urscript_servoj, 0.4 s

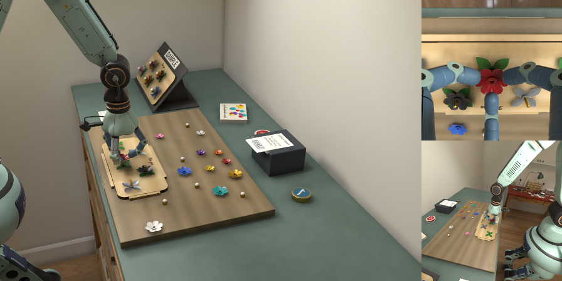R joints 7 13 130 3 29 -70, 339 -44 55, 0 1 -100, 50 87 1, 28, tips 0 -23 132, 20 11 132, -19 11 133. Torso joints 271. Base. Camera 172 -1209 761, 30 82 -49, 94 -33 1
servoj([0.1280, 0.2271, 2.2744, 0.0502, 0.4995, -1.2194])
rq_move(204)
set_thumb([0.000, -0.023, 0.132])
set_index([0.020, 0.011, 0.132])
set_middle([-0.019, 0.011, 0.133])
set_torso([0.271])
set_base([0.000, 0.000, 0.0000])

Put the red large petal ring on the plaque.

servoj([0.1278, 0.2345, 2.2774, 0.0511, 0.4872, -1.2205])
rq_move(230)
set_thumb([0.000, -0.020, 0.131])
set_index([0.015, 0.009, 0.130])
set_middle([-0.015, 0.009, 0.130])
